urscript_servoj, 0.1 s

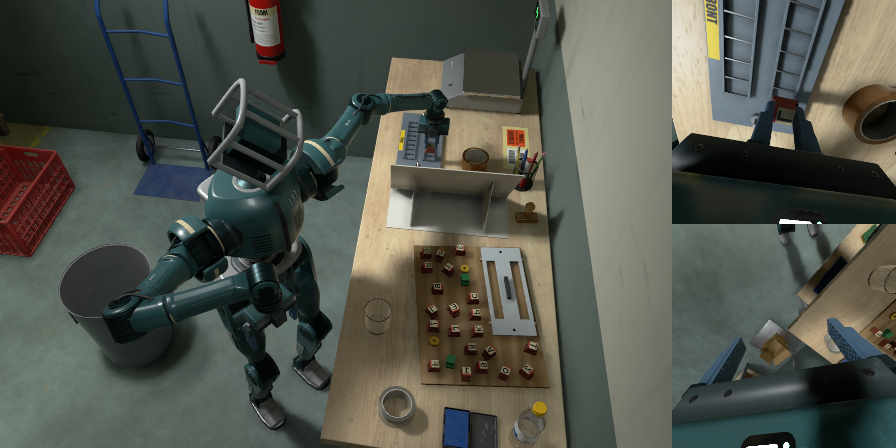R joints 131 53 -103 116 -59 98 -118, 360 -210 346, 0 0 -100, 0 100 0, 110. L joints 95 117 -109 51 97 -77 -119, 22 791 85, 0 1 -100, 80 60 0, 25. Torso joints 499. Base. Camera 997 -559 1560, -49 43 -76, 68 73 -3
servoj([2.2851, 0.9198, -1.7963, 2.0187, -1.0368, 1.7046, -2.0557]) # right
rq_move(0) # right
servoj([1.6614, 2.0506, -1.8998, 0.8933, 1.6906, -1.3476, -2.0849]) # left
rq_move(198) # left
set_torso([0.499])
set_base([0.000, 0.000, 0.0000])

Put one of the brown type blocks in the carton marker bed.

servoj([1.7170, 2.0466, -1.9837, 0.8744, 1.7074, -1.3095, -2.0979]) # left
rq_move(255) # left
set_base([0.000, 0.000, -0.0001])
